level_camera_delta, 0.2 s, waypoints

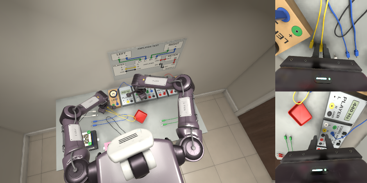R 29 1102 513, 8 99 9, -53 -3 85, 27. L -270 1244 454, -10 99 4, -35 0 -94, 11. Base. Camera 2067, 0 89 45, 100 0 0

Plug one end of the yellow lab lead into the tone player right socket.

R501500500500500500500 L505469495500501499489 B500500500
